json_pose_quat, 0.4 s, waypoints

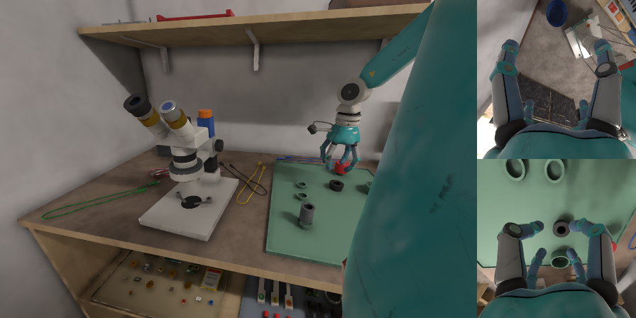R 190 -654 104, 1 -3 -100, -36 -93 2, 55, tips 0 -34 123, 34 0 124, 0 34 123, -34 0 123. L 373 303 486, -5 0 -100, 28 -96 -2, 126, tips 0 73 123, 73 0 123, 0 -73 123, -73 0 123. Base. Head -53 24. Camera 132 -73 342, 55 -73 -41, -80 -61 0
{"right": {"position": [0.190, -0.654, 0.104], "rotation": [0.013, 0.983, -0.184, 0.008], "gripper": 0.055, "thumb": [0.000, -0.034, 0.123], "index": [0.034, 0.000, 0.124], "middle": [0.000, 0.034, 0.123], "ring": [-0.034, 0.000, 0.123]}, "left": {"position": [0.373, 0.303, 0.486], "rotation": [0.005, -0.990, -0.139, 0.023], "gripper": 0.126, "thumb": [0.000, 0.073, 0.123], "index": [0.073, 0.000, 0.123], "middle": [0.000, -0.073, 0.123], "ring": [-0.073, 0.000, 0.123]}, "base": [0.000, 0.000, 0.000], "head": [-0.919, 0.420]}

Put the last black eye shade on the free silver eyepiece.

{"right": {"position": [0.175, -0.678, 0.046], "rotation": [0.000, 0.983, -0.182, 0.003], "thumb": [0.000, -0.035, 0.123], "ring": [-0.035, 0.000, 0.123]}}
